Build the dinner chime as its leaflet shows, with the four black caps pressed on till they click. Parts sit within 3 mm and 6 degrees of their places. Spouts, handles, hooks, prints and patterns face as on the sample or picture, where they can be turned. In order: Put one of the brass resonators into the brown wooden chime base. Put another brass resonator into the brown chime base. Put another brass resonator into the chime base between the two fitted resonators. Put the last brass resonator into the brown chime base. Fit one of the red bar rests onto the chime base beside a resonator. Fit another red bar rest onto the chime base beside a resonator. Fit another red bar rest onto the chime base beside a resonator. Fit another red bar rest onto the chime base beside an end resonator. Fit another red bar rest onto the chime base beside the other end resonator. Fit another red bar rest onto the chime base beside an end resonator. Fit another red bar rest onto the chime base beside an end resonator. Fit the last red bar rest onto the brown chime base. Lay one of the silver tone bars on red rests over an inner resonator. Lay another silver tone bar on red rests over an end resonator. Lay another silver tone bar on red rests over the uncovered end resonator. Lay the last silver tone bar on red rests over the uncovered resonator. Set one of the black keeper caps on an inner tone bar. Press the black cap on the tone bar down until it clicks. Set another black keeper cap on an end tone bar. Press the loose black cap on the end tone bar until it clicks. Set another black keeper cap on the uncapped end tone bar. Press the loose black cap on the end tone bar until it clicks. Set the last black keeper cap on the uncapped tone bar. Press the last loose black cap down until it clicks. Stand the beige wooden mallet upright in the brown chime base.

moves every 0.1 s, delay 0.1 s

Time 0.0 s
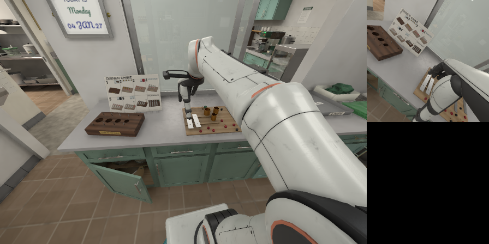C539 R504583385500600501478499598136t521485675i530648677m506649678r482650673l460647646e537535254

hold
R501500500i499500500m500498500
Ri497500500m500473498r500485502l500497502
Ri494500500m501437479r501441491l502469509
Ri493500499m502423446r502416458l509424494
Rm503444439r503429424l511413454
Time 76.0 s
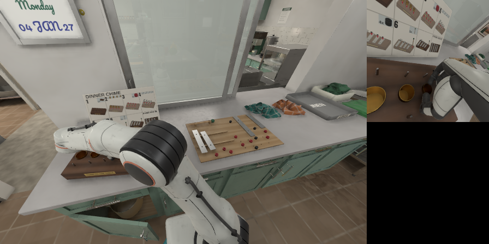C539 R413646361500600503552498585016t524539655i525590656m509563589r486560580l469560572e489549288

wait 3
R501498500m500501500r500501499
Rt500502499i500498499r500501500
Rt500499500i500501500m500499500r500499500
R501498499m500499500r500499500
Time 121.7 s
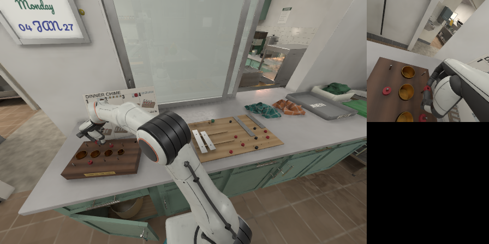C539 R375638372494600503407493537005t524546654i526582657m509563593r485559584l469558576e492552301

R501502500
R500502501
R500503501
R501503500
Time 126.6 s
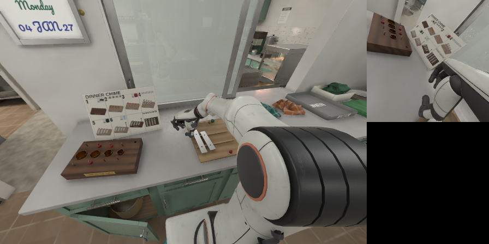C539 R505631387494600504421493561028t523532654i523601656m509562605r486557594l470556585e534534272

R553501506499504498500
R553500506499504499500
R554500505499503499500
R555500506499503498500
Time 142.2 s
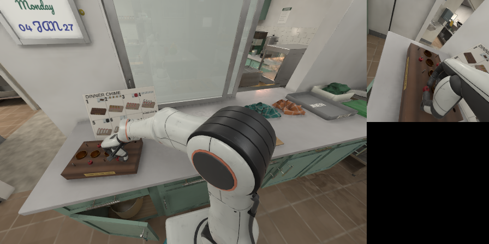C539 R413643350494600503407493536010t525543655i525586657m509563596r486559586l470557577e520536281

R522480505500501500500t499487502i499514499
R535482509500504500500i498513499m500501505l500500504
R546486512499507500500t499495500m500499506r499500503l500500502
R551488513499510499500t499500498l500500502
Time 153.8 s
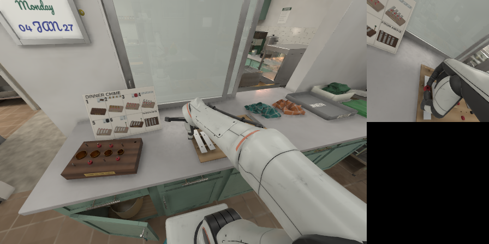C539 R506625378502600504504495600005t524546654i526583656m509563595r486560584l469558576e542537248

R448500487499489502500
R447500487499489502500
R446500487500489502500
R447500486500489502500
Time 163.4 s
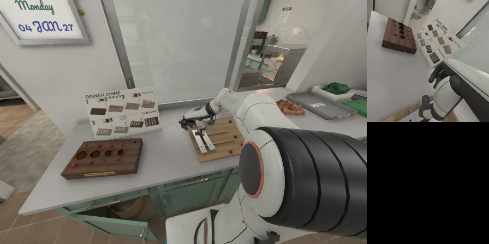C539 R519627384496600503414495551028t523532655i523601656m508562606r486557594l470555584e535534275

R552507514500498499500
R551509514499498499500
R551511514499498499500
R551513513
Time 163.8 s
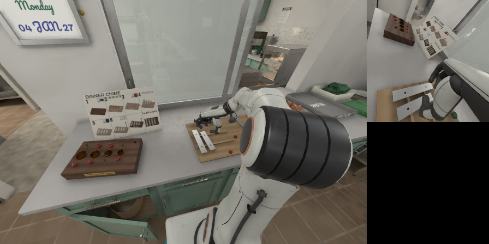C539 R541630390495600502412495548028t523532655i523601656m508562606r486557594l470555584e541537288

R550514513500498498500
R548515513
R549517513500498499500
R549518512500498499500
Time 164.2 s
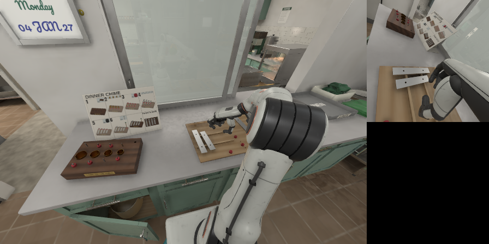C539 R563636396496600502411495546028t523532655i523601656m508562606r486557594l470555584e552542301

R548518512
R547519512500499499500
R544520511
R536520509
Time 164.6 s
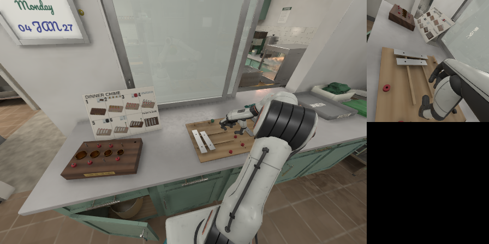C539 R584645401496600501410495544028t523532655i523601656m508562606r486557594l470555584e564552312

R526517507
R513512503
R504507500
R499503499
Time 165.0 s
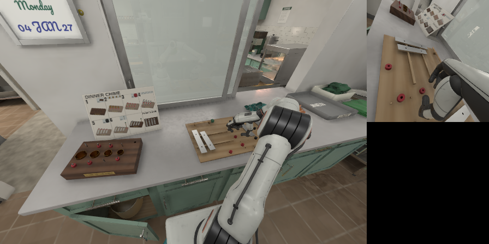C539 R594652404496600501410496544028t523532655i523601656m508562606r486557594l470555584e569557316

hold
hold
hold
hold
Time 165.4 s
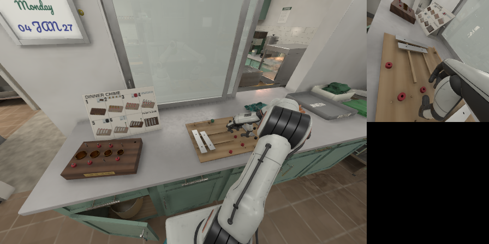C539 R594652404496600502410496544028t523532655i523601656m508562606r486557594l470555584e569557316

hold
R498499499
hold
hold
R499499498
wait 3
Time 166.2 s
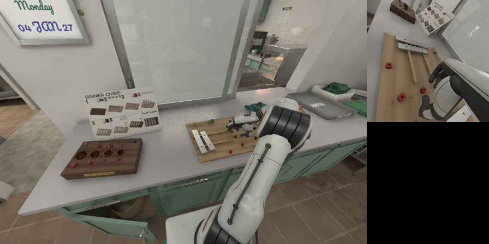C539 R594652404496600502410496544028t523532655i523601656m508562606r486557594l470555584e569557315

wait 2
R498503499t501508500i500495500
R497508498
R497512498i501495500
R498512499i500495500
R499510499
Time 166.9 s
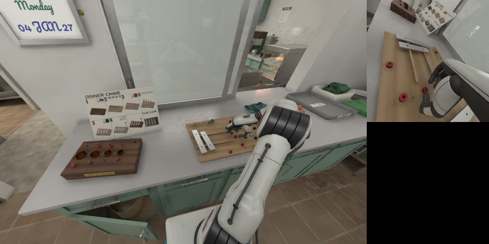C539 R593656404496600501410496544018t524539655i524596656m508562605r486557594l470555584e569557316

R499506499t500501500i500495500
R500502499t500502500i500495500
R499502499
Rt500503501i500495500
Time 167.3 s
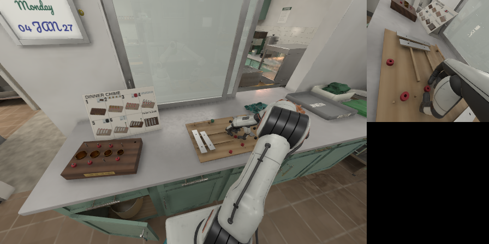C539 R593658404497600502410496544014t524541654i524591656m509561605r486557594l470555584e570558317

Ri500495500
Rt500503500
Rt500503500i500495500
Rt500503500i500495500
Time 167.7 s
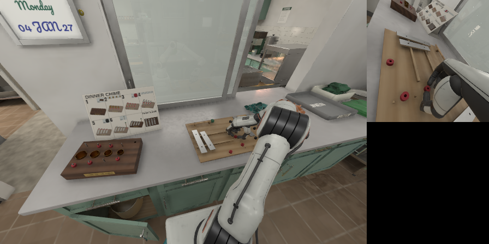C539 R593658404497600502410496544008t524544654i525586656m509561605r486557594l470555584e570558317

Rt500503500
R500502498t500503500i500495500
Rt500504500
Rt501500500i500499499m500501500r500500499
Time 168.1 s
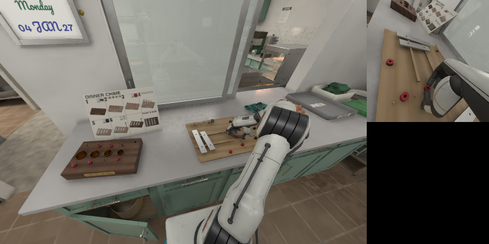C539 R593658404496600502410496544004t524546654i525583657m509561605r486557594l470555584e570558317

Rt501502499i501497498m500501497r500501497l501501497
Rt501504498i501495497m500500495r500500496l501501496
Ri501495498r500500496
R499498498m500500495r500500496l501501496
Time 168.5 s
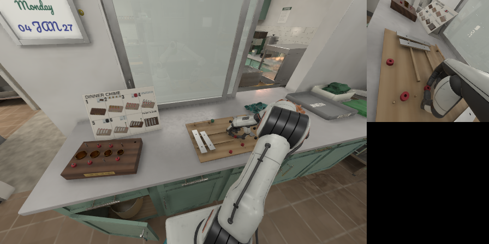C539 R593659404496600502410496544003t524547653i526582655m509562601r486557590l470556581e570558317

R499494498t501503500i500497500m500500496r500500496
R499490499m500500496r500501496l501501497
R497486499m500500496r500501496l500501497
R487482497t500502499m500500496r500501496l500501497
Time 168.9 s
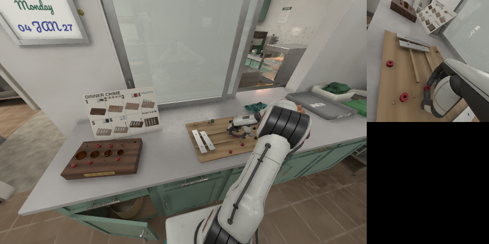C539 R592655403497600502410496544004t524547654i525583657m509562596r486558585l470558577e569556315

R475478495m500501497r500501497l500501497
R464473494r499502498l500500499
R459471493500499500500
R458471492
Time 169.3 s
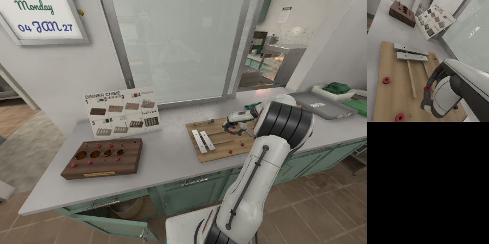C539 R578644401497600502410496543005t524547654i526582657m509563593r486559582l469558575e559548309

R457472492r500500501
R455473492499499500500m500500501l501500501
R456475492
R453477492500499501500
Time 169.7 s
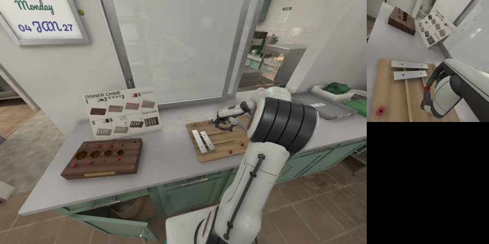C539 R559633398498600502410498543005t524547654i526582657m509563593r486559583l469558575e549541299

R452480492
R452484492500499501500
R452486492
R451490491
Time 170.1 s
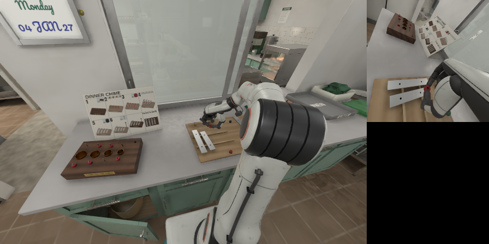C539 R538626394498600502409497542005t524547654i526582657m509563593r486559583l469558575e541537290

R450493491500499501500
R449496491
R450498491
R450499491500499501500
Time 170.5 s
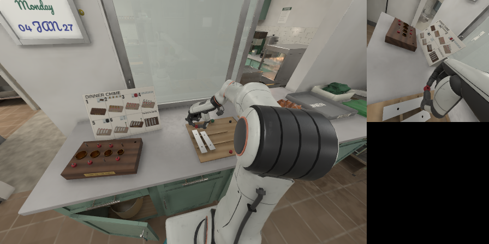C539 R516624391498600501409498541005t524547654i526582657m509563593r486559583l469558575e536535282

R449499491
R449499491
R449499491
R450499491501499502500
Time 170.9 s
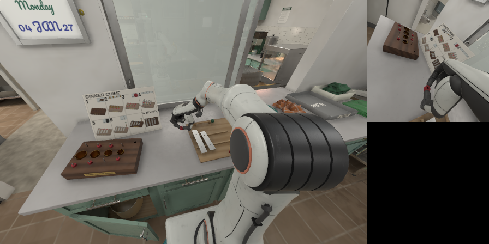C539 R493624387498600501408498540005t524547654i526582657m509563593r486559583l469558575e533535279

R450500491
R451500492
R450500492500499501500
R450501492
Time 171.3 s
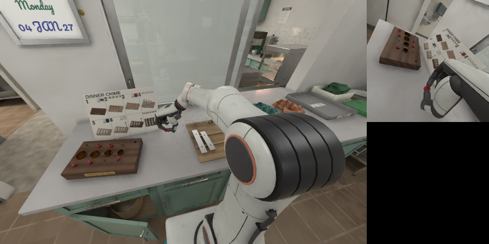C539 R471624383498600501408498539005t524547654i526582657m509563593r486559583l469558575e531535279

R449503492
R450504492
R450504492501499501500
R450506491
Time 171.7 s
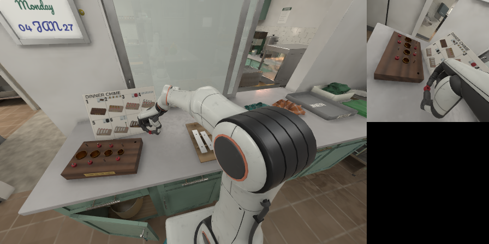C539 R448626379498600501407498538005t524547654i526582657m509563593r486559583l469558575e527536283

R452507492
R451508492501499502500
R451509493
R453511493
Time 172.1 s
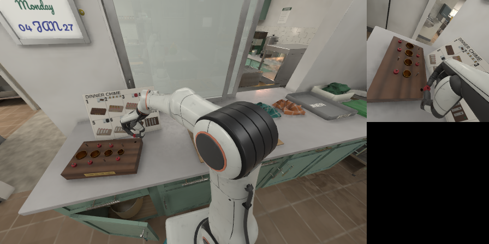C539 R426629375498600501407498537005t524547654i526582657m509563593r486559583l469558575e519538288

R456513493
R466513494
R476512496
R489509498
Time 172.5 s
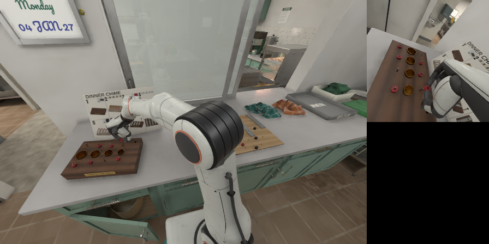C539 R411635373497600501407497536005t524547654i526582657m509563593r486559583l469558575e512541293

R497506500
R501503500
hold
hold
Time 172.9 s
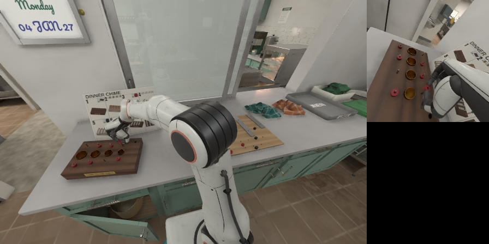C539 R409637373497600501407496536005t524547654i526582657m509563593r486559583l469558575e511541293

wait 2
R502499500
R503499500
R503499500
hold
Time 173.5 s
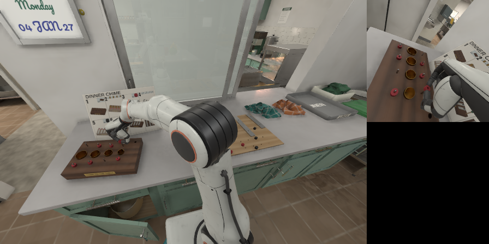C539 R410637373496600502407496537005t524547654i526582657m509563593r486559583l469558575e511541293

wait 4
R502499499
R503500499501500501500
R503500499501500502500
R503501498501500502500
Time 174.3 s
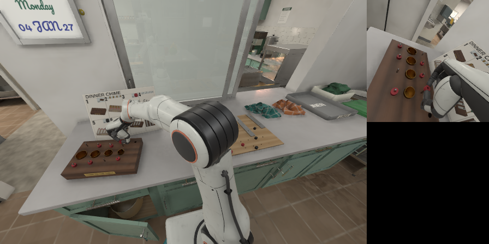C539 R410637373495600502407495536005t524547654i526582657m509563593r486559583l469558575e512541293

R503501499501500502500
R502501499
R501501500
R500502501
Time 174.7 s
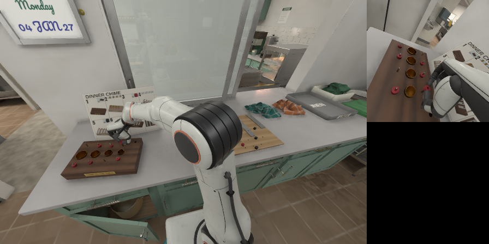C539 R410638373493600503407493536005t524547654i526582657m509563593r486559583l469558575e512540293

R500503501
R501504500
R502504499
R502504499
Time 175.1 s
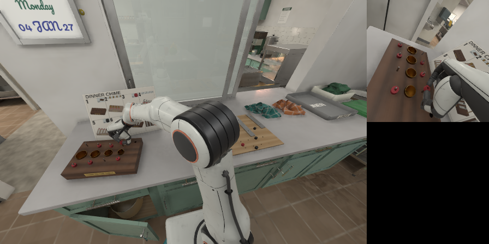C539 R410640373493600503407493536005t524547654i526582657m509563593r486559583l469558575e512541293

R501504499
R501504499
R501504499
R501504499
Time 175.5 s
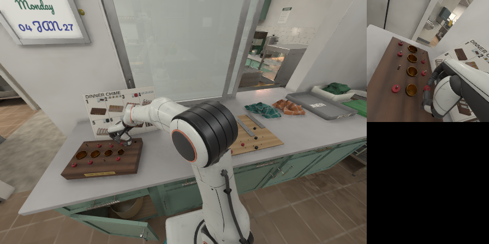C539 R410642373493600503407493536005t524547654i526582657m509563593r486559583l469558575e511541294

R501504500
R502504500
R502504499
R501504499t501502500
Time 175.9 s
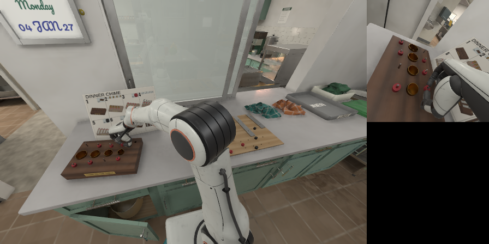C539 R410645373493600503407493536005t524547654i526582657m509563593r486559583l469558575e511541295

R501503499
hold
hold
hold
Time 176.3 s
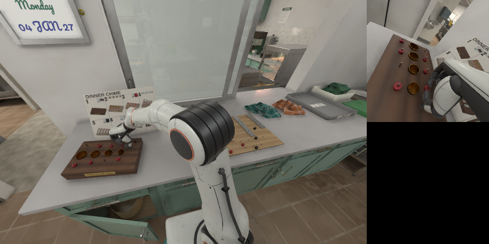C539 R410646373493600503407493536005t525546654i526582657m509563593r486559583l469558575e510542295

Rt500501500i500499499
Rt499500500i500499500
R501497500t500499500i500501500
R501496500t500498500i500502500
R501492499t501497500i500503500
R503487499t500497500i499503500
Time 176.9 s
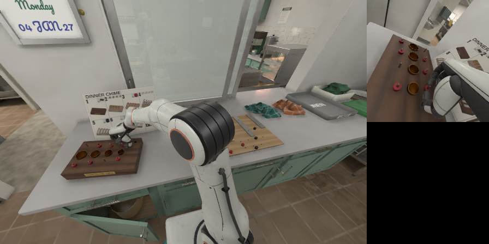C539 R410645373493600503407493536007t524545655i525584657m509563594r486559583l469558575e511541294

R511480500t500492500i499509500m500499504r500499503l500499502
R522475501t498488501i498514499m500499508r500498507l500500504
R535475501i498513500m500500508l500500504
R546477502t499495500i499508500m500500507r500499506l500500504
